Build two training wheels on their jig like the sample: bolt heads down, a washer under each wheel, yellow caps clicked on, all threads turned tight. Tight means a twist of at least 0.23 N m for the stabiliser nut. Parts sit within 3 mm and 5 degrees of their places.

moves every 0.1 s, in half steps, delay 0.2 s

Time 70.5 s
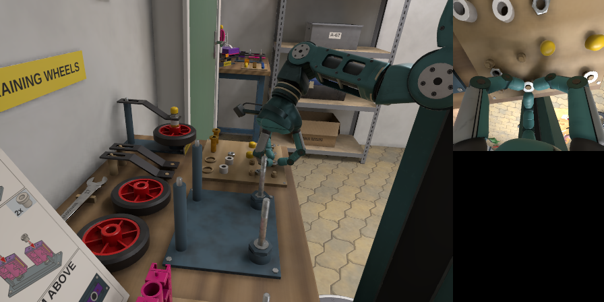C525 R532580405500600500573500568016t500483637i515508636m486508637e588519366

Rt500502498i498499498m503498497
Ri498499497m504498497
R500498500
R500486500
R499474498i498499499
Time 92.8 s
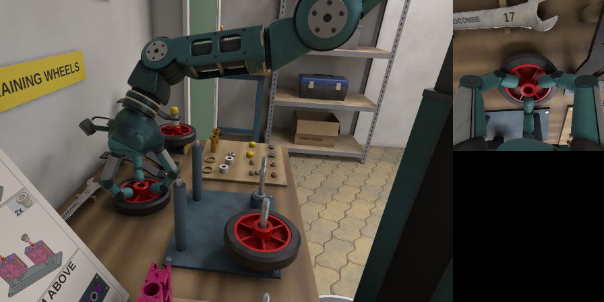C525 R463578369500600500565500576037t500473637i523513636m477513636e537500372

Rt500503500i496498500m504498500
Rt500503500i496498500m504498500
Rt500498499i496498500m504498500
Rt500499500i499500500m501500500
Rt500503498i496498497m504498497
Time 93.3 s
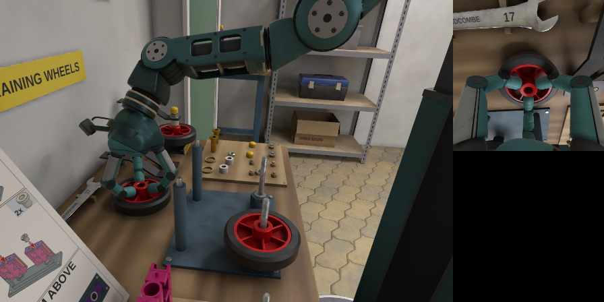C525 R463578369500600500565500576025t500479637i518511636m482511636e537500372

Rt500507496i492496494m508496494
Rt500508495i490494493m510494493
R500492500
R500480500m509495495
R502462499t500506497
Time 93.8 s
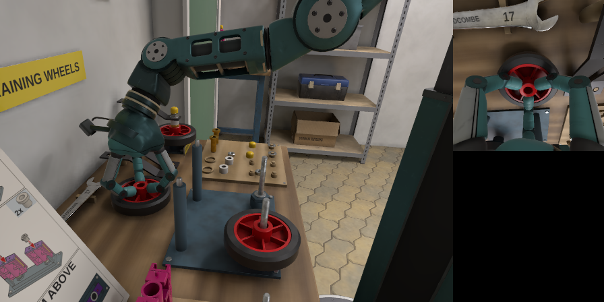C525 R463578369500600500565500576022t500480635i517510635m483510635e537500372

R502444499
R500426500
R500408500
R506400500
R517398498
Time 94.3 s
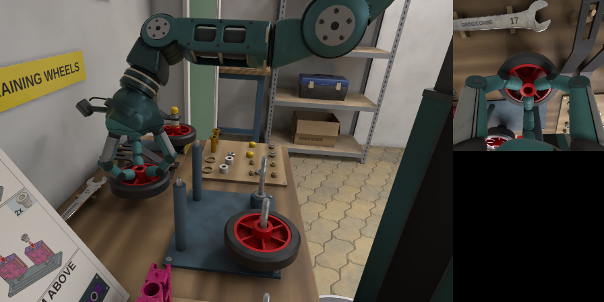C525 R463567369500600500565500576022t500480636i517510635m483510635e540502372

R543412497
R571434496
R594464495
R607486494
R611500493
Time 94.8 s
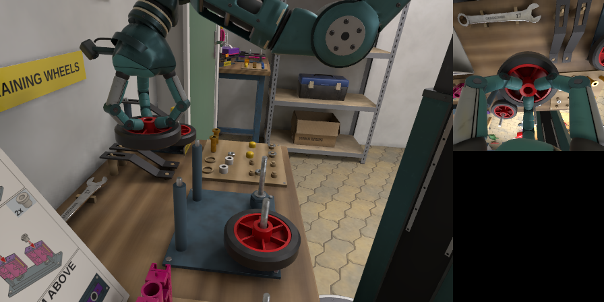C525 R472544369499600500565500576022t500480636i517510635m483510635e546506371

R611506493
R608506493
R608506493
R601508494
R593510493
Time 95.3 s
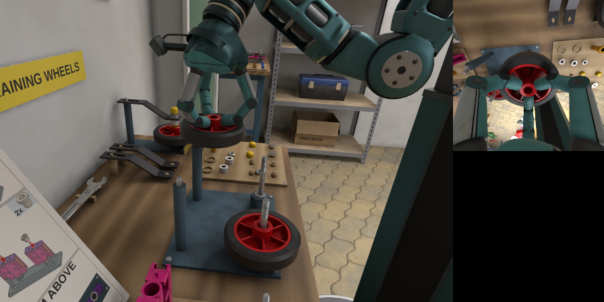C525 R499542367499600500565501576022t500480636i517510635m483510635e568516368

R568518496t500506496i491496494m509496494
R538530498
R513530499
Ri491496495m509496495
hold
